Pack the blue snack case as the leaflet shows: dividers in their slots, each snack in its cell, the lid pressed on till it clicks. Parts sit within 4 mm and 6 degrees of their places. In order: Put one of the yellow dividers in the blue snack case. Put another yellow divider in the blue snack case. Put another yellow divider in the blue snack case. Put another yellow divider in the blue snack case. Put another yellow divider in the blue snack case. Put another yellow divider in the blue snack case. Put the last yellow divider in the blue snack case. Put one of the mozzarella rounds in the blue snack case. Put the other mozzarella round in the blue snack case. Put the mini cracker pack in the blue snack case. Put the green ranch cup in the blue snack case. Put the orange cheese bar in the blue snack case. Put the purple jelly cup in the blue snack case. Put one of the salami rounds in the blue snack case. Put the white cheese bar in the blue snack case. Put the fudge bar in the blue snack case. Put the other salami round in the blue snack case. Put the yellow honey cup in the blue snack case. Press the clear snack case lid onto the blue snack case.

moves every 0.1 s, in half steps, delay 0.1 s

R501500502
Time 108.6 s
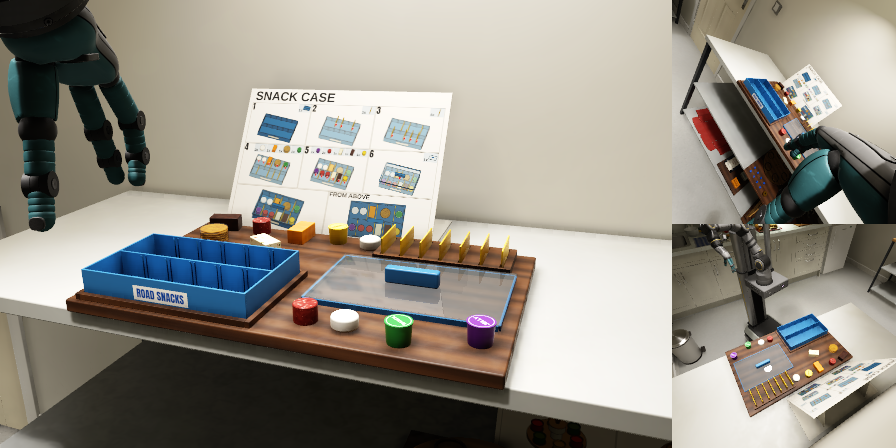C518 R464522347500600500512500599080t513490603i518589604m503590605e392495298

B503499499
B510495495
R501500506 B519490491
B529484486
B539480482
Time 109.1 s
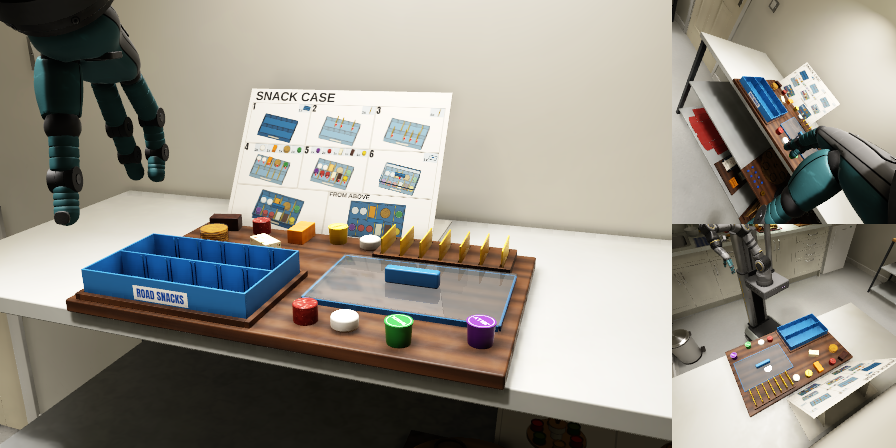C518 R469522351500600500514500599080t513490603i518589604m503590605e396495305

B546476478
B552472475
B557469473
B560468472
B561467471
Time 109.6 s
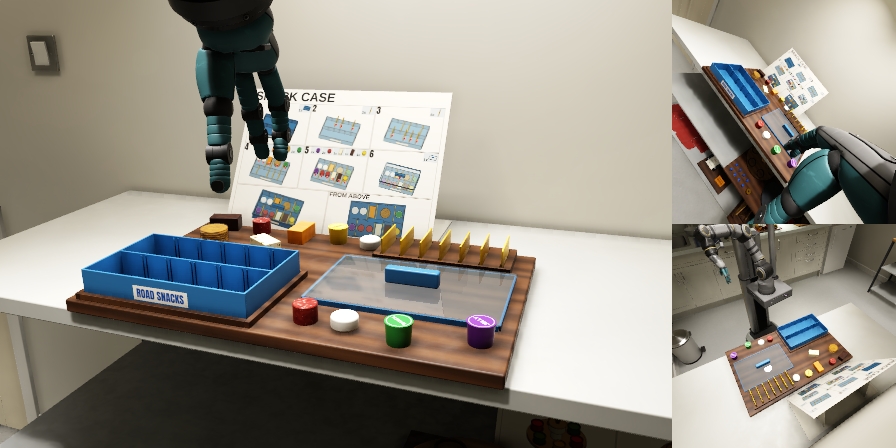C518 R491522368500600500523500597080t513490603i518589604m503590605e414495329

B560468471
B558469472
B554471474
B548474477
B541478481
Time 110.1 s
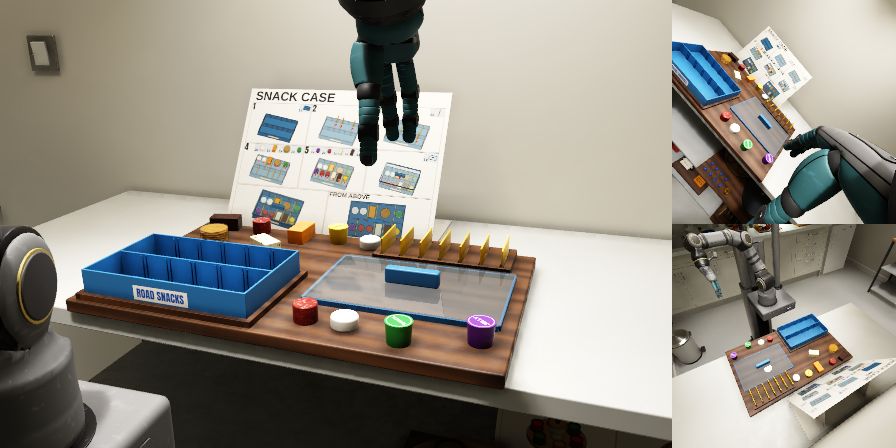C518 R516522384500600500533500595080t513490603i518589604m503590605e435495351

B534483484
B525487488
B514492493
hold
hold
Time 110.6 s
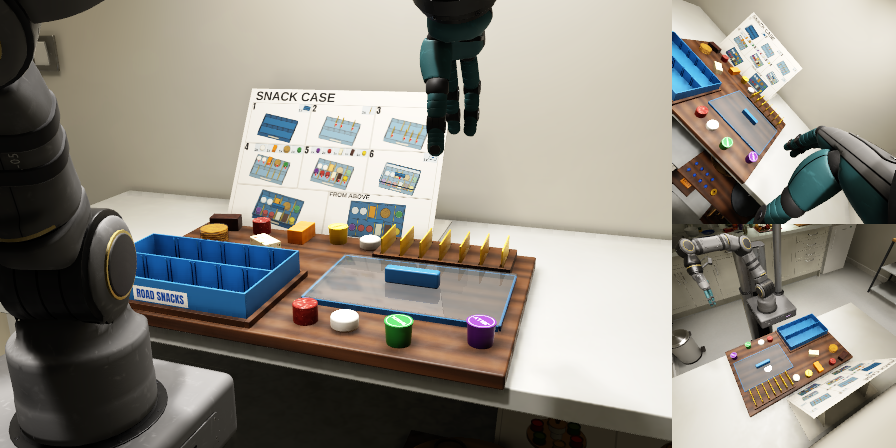C518 R526522389500600500536500593080t513490603i518589604m503590605e443495360

hold
hold
hold
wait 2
R501508501e500508500
R501522501e500524500
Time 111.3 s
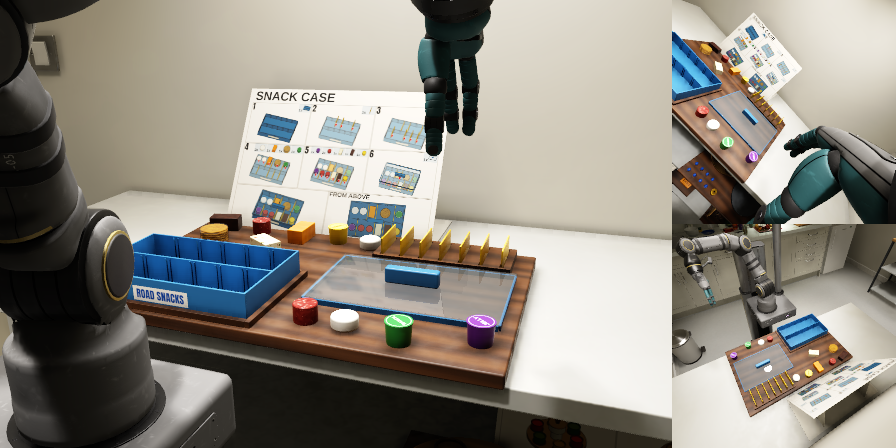C518 R525522388500600500536500593080t513490603i518589604m503590605e443495359

R500540503e500540500
R500548503e500550500
R500546503e500548500
R501530501e500532500
hold
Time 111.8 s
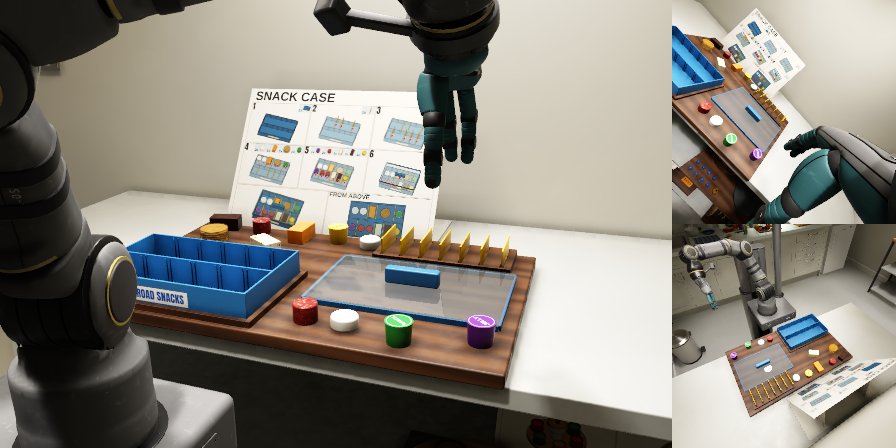C518 R525530388500600500536500593080t513490603i518589604m503590605e443504359

hold
hold
E500504
E500523
E499552
E499576
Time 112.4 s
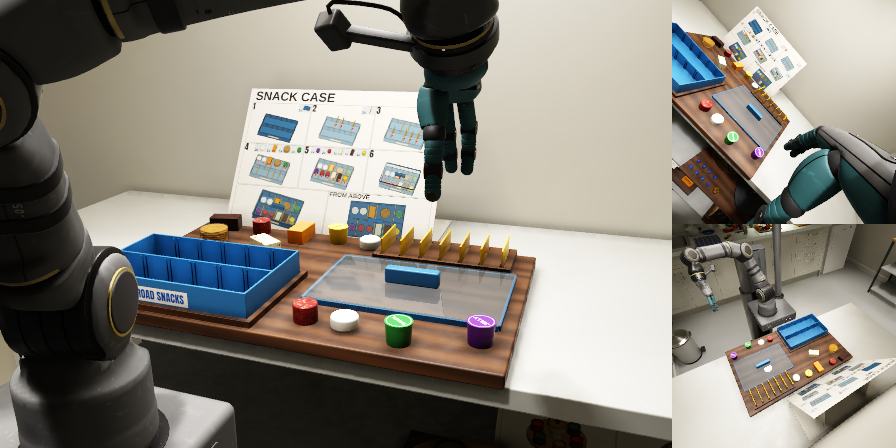C518 R525531388500600500536500593080t513490603i518589604m503590605e443504359

E499582
E500564
hold
hold
hold
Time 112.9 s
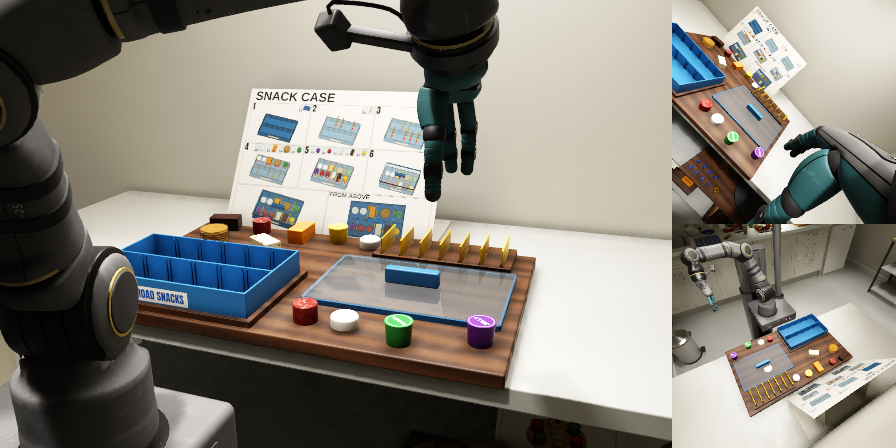C518 R525531388500600500536500593080t513490603i518589604m503590605e443504359

hold
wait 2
R500502508500502500500
R499512534501512501500t500506501i500494501m500494500
R500522566506524503500t500511501i500489501m500488500
R499534598507534504500t500511501i500488501m500488500
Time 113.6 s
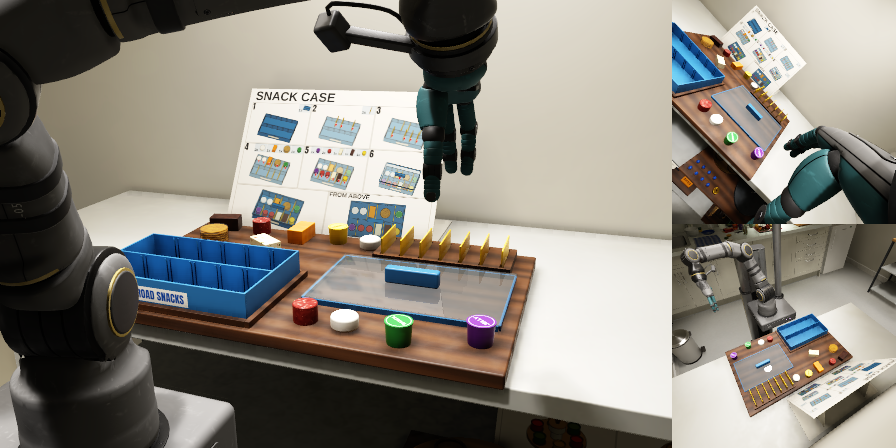C518 R525531390500600501538499593080t513491604i518588605m503589605e442504360

R498540615510542505500t500512500i500489500m500488500
R498544623510544505500t500511500i500489500m500488500
R496544627511546503500t500512500i500489500m500488500
R498546629511548503500t500513500i500489500m500488500
R498546629511548503500t500511500i500488500m500488500
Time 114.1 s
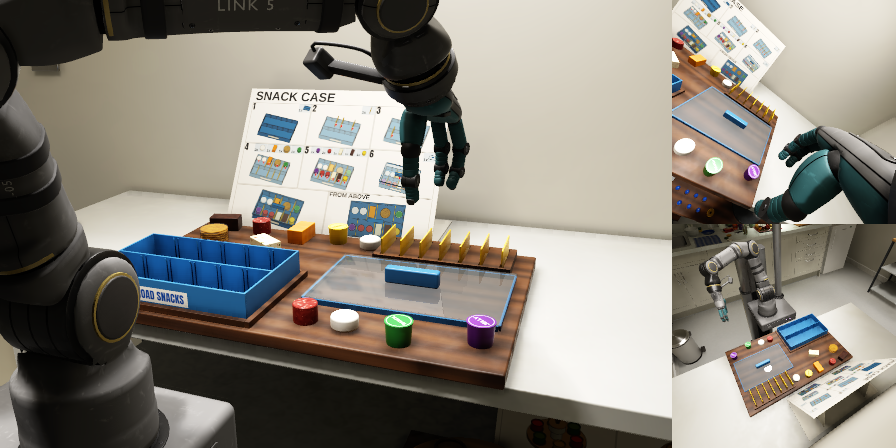C518 R525539412498600507562496578048t513509605i518569606m503569605e436500367

R496546627513548505500t500510500i500487500m500488500
R495546629513546505500t500510500i500494500m500495500
R495544629513546505500t500506500i500494500m500494500
R496544630511546503500t500504500
R496546630511548503500t500501499i500497499m500499499
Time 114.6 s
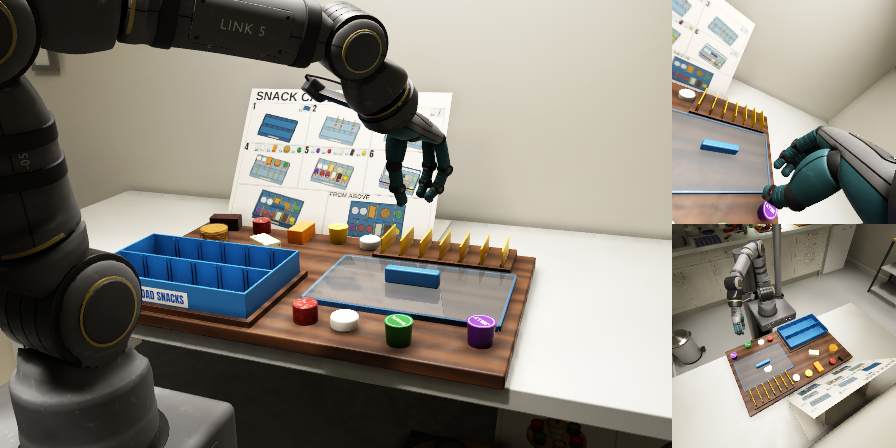C518 R524549439498599515585494552019t513523605i518555606m503556605e436496379

R496546630511548503500t501508498i500494498m500497499
R496546630513546505500t500502500i500499500m500499500
R495544629514546503500
R496544627514548503500i500502501
R495544629513548502500i500501500
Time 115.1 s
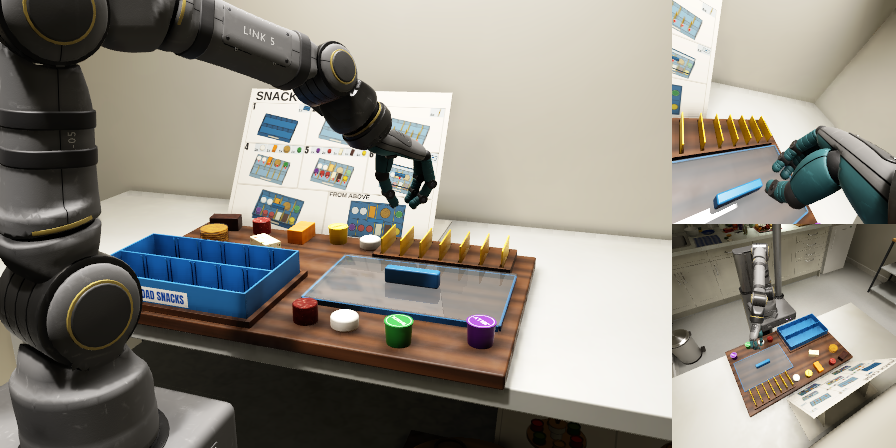C518 R523559469502597523598494517012t513527604i518551605m503552605e445496399

R498544629511548503500
R496544627511548503500
R497546624511548503500
R495550617513546502500
R496554600511540503500
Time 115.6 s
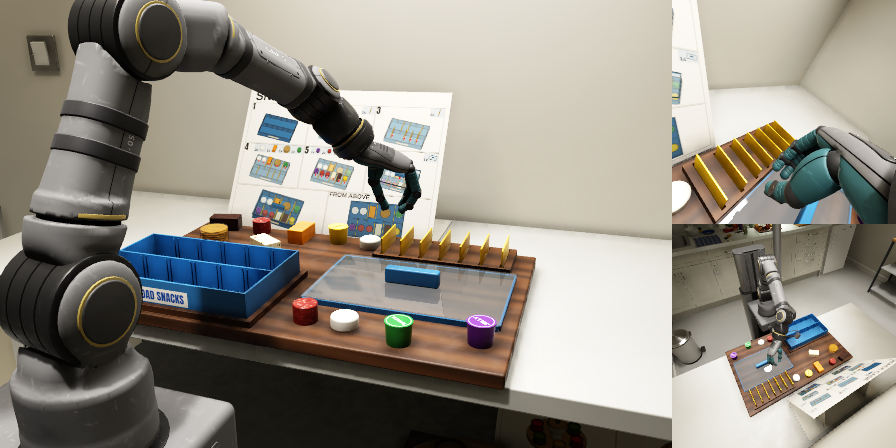C518 R522568493507596528599497485013t513527605i518552605m503552605e453502417

R496554578510534502500
R497540547507522502500
R498522521
hold
hold
